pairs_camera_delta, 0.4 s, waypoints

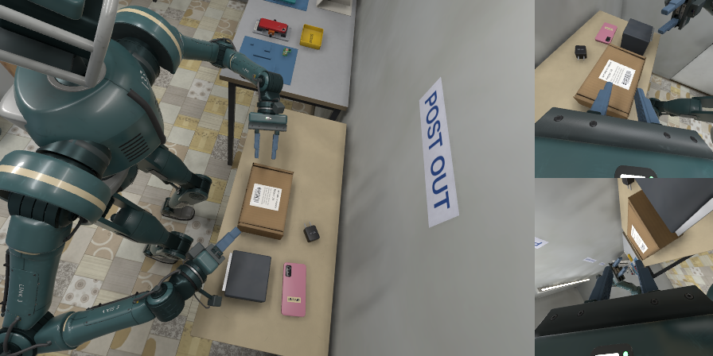R -92 147 703, 58 -53 62, -46 42 78, 40. L -6 -70 829, -7 99 15, -99 -5 -12, 40. Base. Camera 862, 13 -43 -89

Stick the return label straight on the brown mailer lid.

L: position x=+7 y=-33 z=+0 rotation rx=+0.1 ry=-1.7 rz=-2.9 | base forward=+0 left=+0 turn_left=+0.0
